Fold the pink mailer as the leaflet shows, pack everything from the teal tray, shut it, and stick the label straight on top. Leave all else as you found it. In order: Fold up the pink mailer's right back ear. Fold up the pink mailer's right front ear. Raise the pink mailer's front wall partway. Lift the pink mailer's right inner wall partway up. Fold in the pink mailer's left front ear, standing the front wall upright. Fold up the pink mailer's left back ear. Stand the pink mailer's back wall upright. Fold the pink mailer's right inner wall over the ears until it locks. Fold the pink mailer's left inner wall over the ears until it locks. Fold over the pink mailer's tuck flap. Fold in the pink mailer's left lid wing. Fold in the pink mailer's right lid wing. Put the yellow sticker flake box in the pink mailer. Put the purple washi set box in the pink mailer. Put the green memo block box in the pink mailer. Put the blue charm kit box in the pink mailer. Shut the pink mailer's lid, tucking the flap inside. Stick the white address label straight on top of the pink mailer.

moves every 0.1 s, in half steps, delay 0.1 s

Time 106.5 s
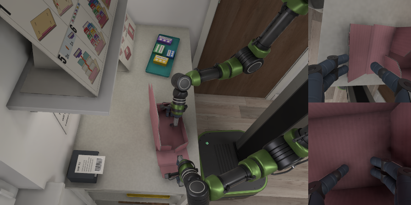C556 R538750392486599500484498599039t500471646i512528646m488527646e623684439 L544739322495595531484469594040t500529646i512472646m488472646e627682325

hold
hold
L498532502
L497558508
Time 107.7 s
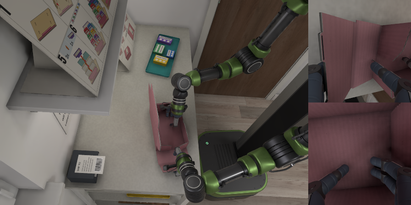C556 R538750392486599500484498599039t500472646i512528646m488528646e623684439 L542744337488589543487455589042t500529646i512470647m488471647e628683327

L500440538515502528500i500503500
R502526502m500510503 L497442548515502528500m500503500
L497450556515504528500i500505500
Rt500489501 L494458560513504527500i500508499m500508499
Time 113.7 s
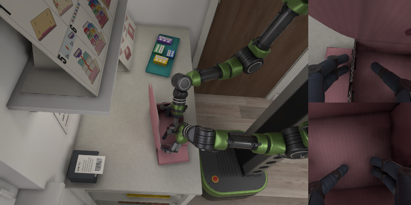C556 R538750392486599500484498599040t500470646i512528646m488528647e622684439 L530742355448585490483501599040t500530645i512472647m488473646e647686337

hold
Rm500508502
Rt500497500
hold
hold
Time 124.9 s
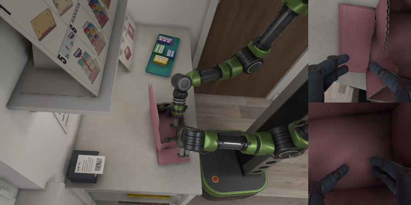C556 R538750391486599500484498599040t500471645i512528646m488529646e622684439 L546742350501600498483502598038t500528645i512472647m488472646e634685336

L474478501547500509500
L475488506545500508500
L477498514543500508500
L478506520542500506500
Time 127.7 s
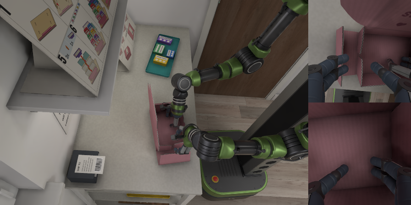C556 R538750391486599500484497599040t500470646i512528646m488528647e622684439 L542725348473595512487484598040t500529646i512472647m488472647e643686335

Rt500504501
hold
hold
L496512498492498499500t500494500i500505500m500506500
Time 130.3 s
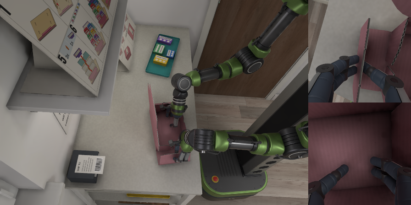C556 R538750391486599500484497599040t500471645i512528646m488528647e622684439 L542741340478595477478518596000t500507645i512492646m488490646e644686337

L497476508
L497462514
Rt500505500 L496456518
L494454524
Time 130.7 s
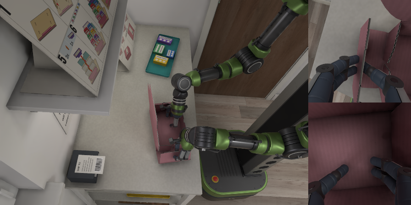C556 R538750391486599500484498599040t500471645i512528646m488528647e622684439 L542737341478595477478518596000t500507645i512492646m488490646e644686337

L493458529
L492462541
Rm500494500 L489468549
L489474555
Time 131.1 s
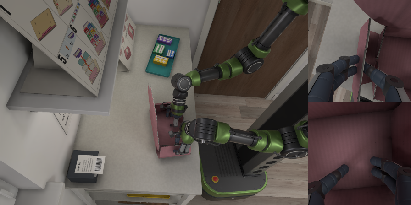C556 R538750391486599500484498599040t500471646i512528646m488529647e622684439 L541730346478595477478518596000t500507645i512492646m488490646e642686337

L489480555
Rt500504500 L489488551
L492494543
L493498535
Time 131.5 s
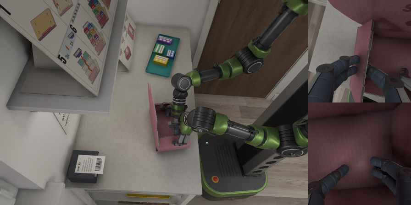C556 R538750391486599500484498599040t500471645i512528646m488529646e622684439 L540727354478595477478519596000t500508645i512492646m488490646e640686338

L494500525
Rm500493501 L494500516
hold
hold
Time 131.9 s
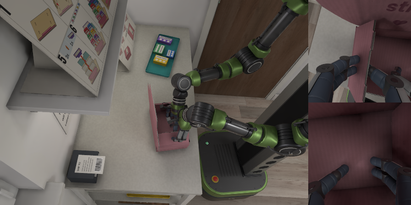C556 R538750391486599500484498599040t500471645i512528646m488529646e622684439 L539727358479595477478519596000t500508646i512492646m488489646e638685339

hold
L499502494t500493497i500503499m500507498
L499502486500502500500t500498499i500501499m500502499
Rm500492501 L500502474t500501500i500499500m500499500
Rt500504500 L501500468502502502500t500502500i500498500m500498500
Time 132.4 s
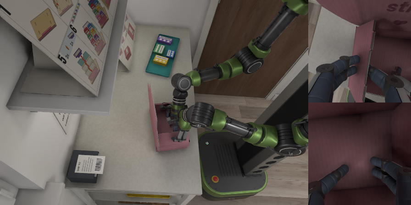C556 R538750391486599500484498599040t500471646i512528646m488529646e622684439 L539727357479595477478519596001t500508646i512492646m488489646e638685339

L501488472516504506500t500503500i500496500m500497500
Rt500504500 L500476480527508509500t500504500i500495500m500496500
L498476478537510512500t500514499i500488500m500488499
L497484474539512512500t500518500i500483501m500483500
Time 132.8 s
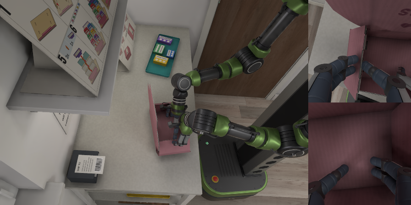C556 R538750391486599500484498599040t500471646i512528646m488528646e622684439 L540726353476596483480512597008t500512646i512489646m488485647e641686338

L497494468539512512500m500488500
L495500465537512512500m500494500
Rt500504499 L496506461539512512500
L494512459541514514500
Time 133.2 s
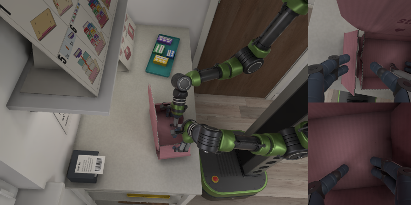C556 R538750391486599500484498599040t500471646i512528646m488528647e622684439 L539723349469595506487489599039t500529646i512473647m488472647e643686336

L492516457545516514500t500500499
L492518459543516514500
L493514471531510509500
Rt500503500 L494508483
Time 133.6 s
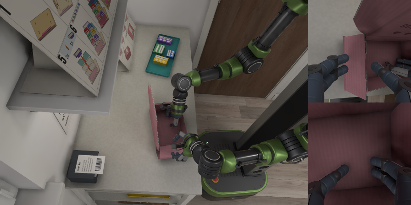C556 R538750392486599500484497599039t500471645i512528646m488528646e622684439 L538725343463588531497466594040t500529645i512472647m488472646e642686334

hold
hold
hold
L497512486508504501500
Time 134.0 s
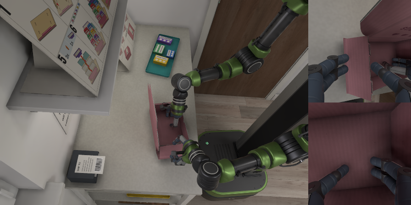C556 R538750392486599501484497599039t500471645i512528646m488528646e622684439 L538726341462584538500459591040t500529645i512472647m488472646e640686332

Rt500502501 L497522472518508504500
L496530457526510504500
Rm500494501 L494532455528510505500
L494538461527510507500
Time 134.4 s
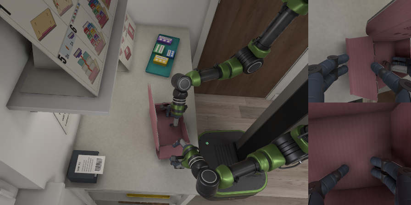C556 R538750392486599500484497599039t500472645i512528646m488528646e622684439 L538728338462581545503452588040t500529645i512472647m488472646e637685330

Rm500494501 L493542469527510509500
L492546475527510509500
L492548481527510511500
L493542507525510512500
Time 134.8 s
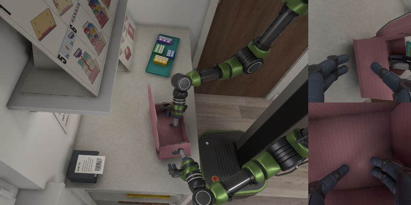C556 R538750392486599500484498599039t500472645i512528646m488528646e622684439 L537734333462571560510439579040t500529645i512472647m488472646e629683324

Rt500501500 L495534536521510514500
L494520562513508515500
Rt500500501 L491506573504504517500
L487492573494498516500
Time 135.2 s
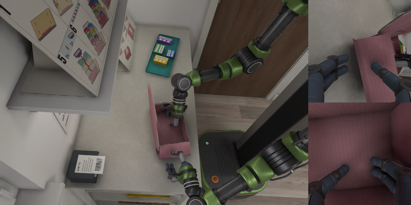C556 R538750391486599500484497599039t500472645i512528646m488528646e622684439 L536740336461560570520431570040t500529645i512472647m488472646e622680321

L486486567487494515500t500500501
L484484561481490512500
L485486555475488510500
Rt500500501 L487490547469482505500
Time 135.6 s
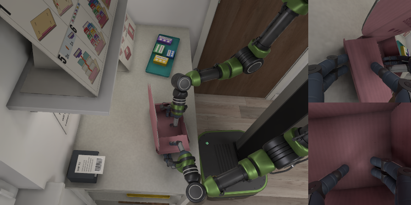C556 R538750392486599500484498599039t500472646i512528646m488528646e622684439 L534738347454560566524437574041t500529646i512471647m488472646e628683327

L488492539464478501500i500502499
L491498529460476496500
L490502521460474494500
Rt500499500 L491508515460474494500
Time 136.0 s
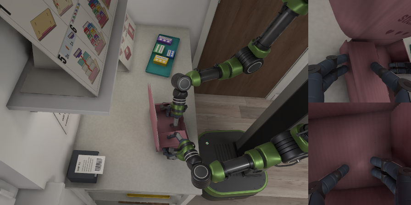C556 R538750392486599500484498599039t500472646i512528646m488528646e622684439 L532737353448570548516452587041t500529646i512470647m488471646e639686333

L491510511460474494500i500503500
L491514509458474494500m500501500
Rt500499501m500495502 L491516509458474494500t500500499i500503500
L491520509458472494500
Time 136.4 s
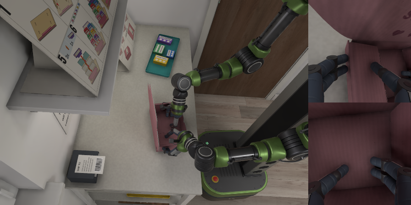C556 R538750392486599500484497599039t500471645i512528646m488527646e622684439 L531739355445580523501473596041t500529646i512472646m488471646e645686336

L491520509458474494500
Rm500496502 L491518507462476494500
L491516505466478495500
L492512503
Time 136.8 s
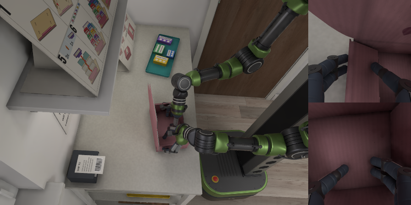C556 R538750392486599500484497599039t500471645i512528646m488527647e622684439 L530742356447585496486496599040t500529645i512472646m488472646e647686337

L494508501488492499500i500501500
Rm500497501
Lt500500501
hold
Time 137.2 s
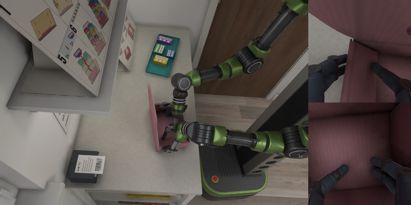C556 R538750392486599500484497599039t500471645i512528646m488527647e622684439 L529743356449584484479506598040t500529645i512473646m488472646e646686337

Rm500498501 Lt500499501
L498510500500500504500t500501500i500505500m500505500
L498522498496500516500
Rm500498502 L498532496496502524500i500499500
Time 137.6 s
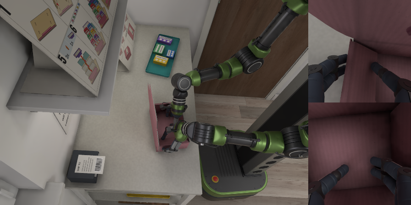C556 R538750392486599500484498599039t500471645i512528646m488527646e622684439 L529743356448584484479506598039t500530646i512473647m488473646e647686337

L501536494497502528500t500493498i500503499
L503530492502506524500t500482495i500510497m500509497
L503520488510510517500t500474491i500519494m500516495
L503512486517516510500t500476491i500519494m500518494
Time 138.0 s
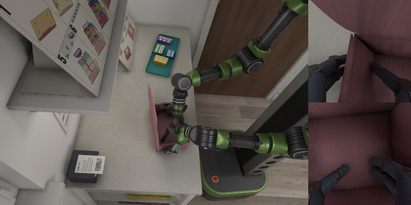C556 R538750392486599500484498599039t500471645i512528646m488528646e622684439 L529747355437576484480504598032t500526644i512476646m488477646e651687337

Rm500498502 L501506486524522506500t500482493i500520493m500519493
L501504486526524504500m500518494
Rm500499502 L501504486528526503500t500482493i500517494m500516495
L499504488528526503500t500480492i500515495
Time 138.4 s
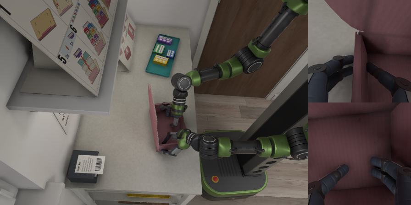C556 R538750392486599500484498599039t500471645i512528646m488527646e622684439 L530748353432574499490493599018t500519643i512483644m488484644e652686337

L499504490528526503500t500478491m500512496
L499502494520518502500i500512496
L500502496506504501500t500476489i500511497m500510497
Rt500498501 L500502498496496500500
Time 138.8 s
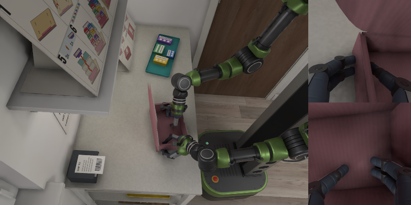C556 R538750392486599500484498599039t500471645i512528646m488527646e622684439 L530748352432571518503479598018t500522645i512486643m488486643e648686336

Rm500500502 L500502498494494499500
hold
hold
hold
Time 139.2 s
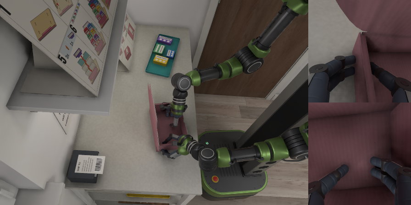C556 R538750392486599500484498599039t500471645i512528646m488527646e622684439 L530748353431571515501481598018t500521645i512486644m488486644e649686336

hold
L498502496510500501500
Rm500501502 L499500494522500502500
L499500494530502503500
L499500494534502505500
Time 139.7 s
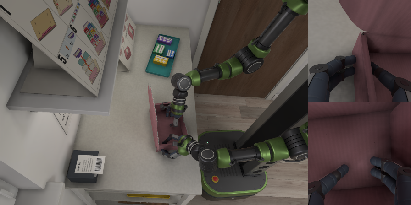C556 R538750392486599500484498599039t500471645i512528646m488527646e622684439 L530748352431570517501477597018t500521645i512486644m488486644e649686336

L499500494534502505500
L499500494532500505500
Rm500501502 L499500494524500504500
Rm500502503 Lt500475488i500508497
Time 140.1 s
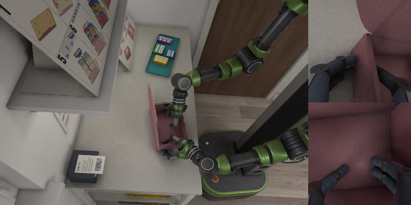C556 R538750392486599500484498599039t500471645i512528646m488528646e622684439 L530748352429564529502461592019t500522645i512488644m488484644e647686336

Rt500498502
hold
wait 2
Rt500497501
hold
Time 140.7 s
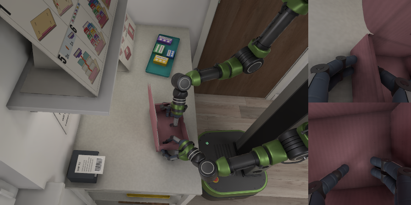C556 R538750392486599500484498599039t500471646i512528646m488528647e622684439 L530748352429562532502457590019t500522645i512487644m488483644e646686335

Lt500487495i500504499m500507499
Rt500497500m500503502 L498500498t500501500i500501500m500501500
L500498502496502498500t500502500i500498500m500499500
L501496508484504496500t500502500i500497500m500497500
L503494514470506495500
L504494518462506494500
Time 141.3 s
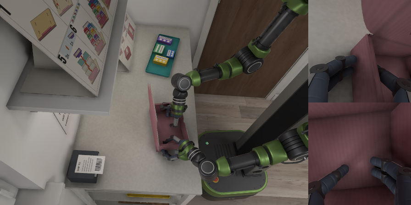C556 R538750392486599500484498599039t500472645i512528646m488528646e622684439 L530747352429564531502459591023t500525645i512486644m488482644e647686335

Rt500496501 L504496518461500492500
L501500514463488490500
L497504512465478489500t500498499i500505498
L493504511465472487500i500507498
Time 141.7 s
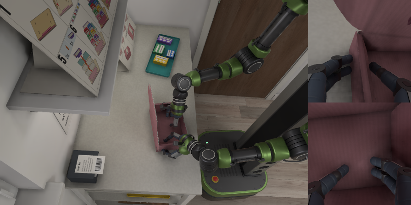C556 R538750391486599500484497599039t500472645i512528646m488528646e622684439 L531747354432571517501478598030t500526645i512479646m488479645e650687336

L491506511467472487500i500508497m500503499
L491506509471474489500i500509497
Rt500495502 L491508509473476489500i500510497
L491510507475478490500t500501501i500502500m500498502
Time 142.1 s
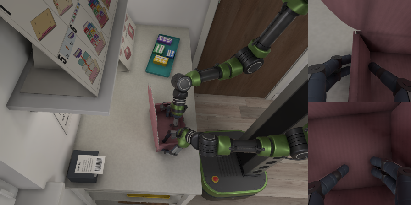C556 R538750391486599500484497599039t500472645i512528646m488528646e622684439 L530748355437577493486497599028t500525644i512480645m488479645e652687337

L491512507477480490500t500498500m500499501
L491512507479482492500t500495499i500503500m500502501
Rm500503503 L491510505482486496500t500494498i500505499
Lt500496499i500505499
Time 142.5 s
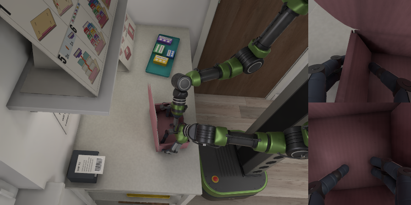C556 R538750392486599500484498599039t500471645i512528646m488528646e622684439 L529749355442578475475512596029t500524645i512478646m488477646e649686337

Lt500500501i500504499m500502499
Rt500495501 Lt500502501i500503499
Li500502500m500501500
Lt500502501m500500501
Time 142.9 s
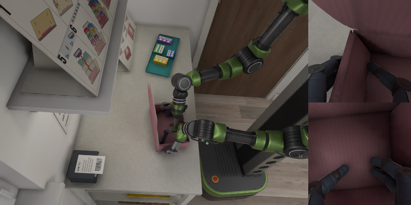C556 R538750392486599500484498599039t500471646i512528646m488528646e622684439 L529749355444577470471516594028t500522645i512478646m488477646e648686338

Rt500494501
Lt500502501
Lt500501500i500502500
Rm500505502 Lt500498499i500505499m500503499
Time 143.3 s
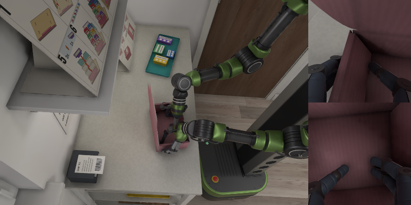C556 R538750392486599500484497599039t500471645i512528646m488527646e622684439 L529749355443577470471516594031t500525645i512477647m488476647e648686338

Rt500495502m500505503 L498502498502500498500t500488496i500512496m500510497
L500502496506504499500t500477491i500520492m500518493
L501500494510506501500t500472487i500526489m500523491
L501500494512510501500t500477489m500522491
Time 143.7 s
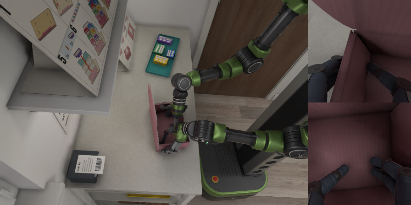C556 R538750392486599500484498599039t500471645i512528646m488528646e622684439 L529749355444577471472515595023t500519644i512479646m488479646e648686338

L501498492514512501500t500476489i500526489m500523491
Rt500494501 L501496492518514502500i500525490
L501496492518514504500m500520492
L501496494520516504500
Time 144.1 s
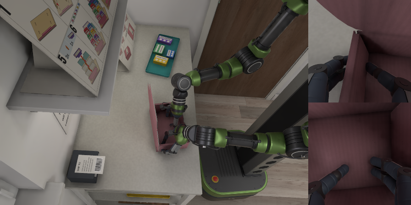C556 R538750392486599500484498599039t500471646i512528646m488528646e622684439 L529749354441579480477508597016t500517643i512484645m488484645e649686337

L501496494520516504500t500477489i500522490m500519492
Rm500505502 L500494496520516504500
Rt500493502m500505503 L500494496520516504500i500522490m500518492
L498492498520516504500t500483491i500522490m500518492
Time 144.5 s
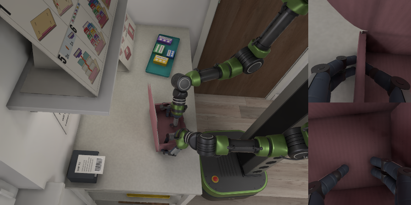C556 R538750392486599500484497599039t500471645i512528646m488528646e622684439 L530749352439579493485497599004t500509641i512489644m488489644e650687337

Rm500505503
Lt500482491
Lt500481490
L498494504502502500500
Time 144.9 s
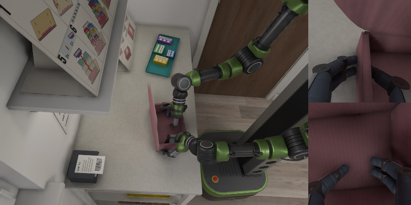C556 R538750392486599500484498599039t500471645i512528646m488528646e622684439 L530749352438578504492489599004t500511642i512490644m488490644e649686337

Rm500506503
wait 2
Rt500492502 L500496504493496505500t500485492i500517492m500514494
L501498506487492511500t500488495i500515494m500511496
L503498508482486516500t500490496i500514494m500509497
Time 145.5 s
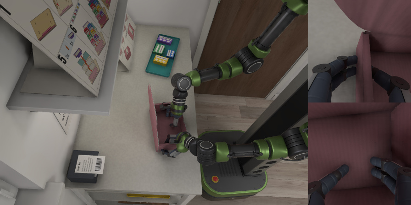C556 R538750392486599500484498599039t500472645i512528646m488528646e622684439 L530749352437578504492489599004t500511642i512490644m488490644e649686337

L501498508480486518500t500492497i500513495m500508497
L501498508484486521500t500493497i500512494m500508497
L501496508486490521500t500494497i500512494m500507497
Rt500491502 Lt500494498
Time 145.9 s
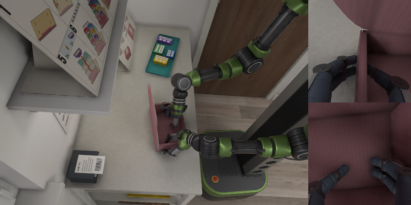C556 R538750392486599500484498599039t500471645i512528646m488528646e622684439 L530749352431572491485498599005t500511643i512489645m488489644e654686337

Lt500495498i500511495m500507498
hold
Lm500507498
hold
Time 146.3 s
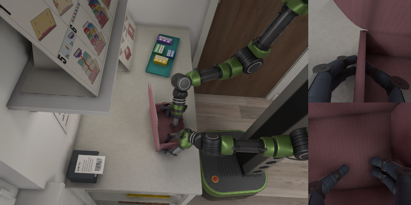C556 R538750392486599500484498599039t500471646i512528646m488528646e622684439 L530749352427567487482500598005t500511643i512489645m488488645e656686336

Lt500496498
L500500504500500504500t500498499i500510495m500505497
L500504502497500506500t500499500i500509496m500504498
Rm500507503 L502508502497498508500t500499500i500508496
Rt500490501 L502510502497500510500t500500501m500503499
L502514502497500510500t500498500i500509497m500504500
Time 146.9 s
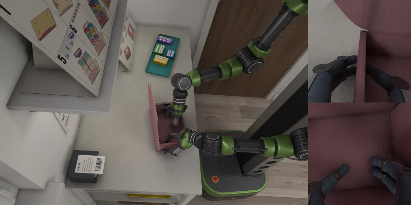C556 R538750392486599500484498599039t500471646i512528646m488528646e622684439 L530749352426565486482501598006t500512643i512489645m488488645e656686336

L502516502497500510500i500508497
L502518504
Li500508497
Rt500492502m500508503 Lt500495498i500505499
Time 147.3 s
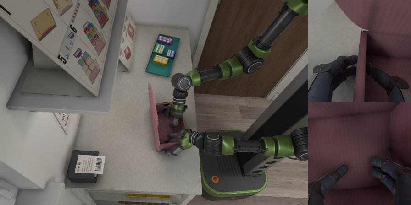C556 R538750392486599500484497599040t500470645i512528646m488527646e622684439 L530749352425564485481501598006t500512644i512490645m488489645e656686336

hold
Rm500509503
hold
Rt500492502 L496502500500500500500
hold
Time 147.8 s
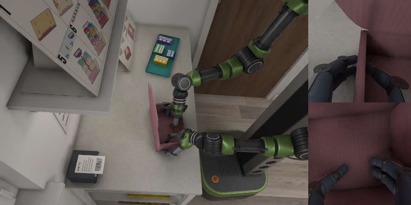C556 R538750392485599500484498599040t500470645i512528646m488527646e622684439 L530749352425564485481501598006t500512644i512489646m488489646e656686336

Rt500493502 Lt500495498
Rm500509503
hold
Rm500509503 L498502500500500500500
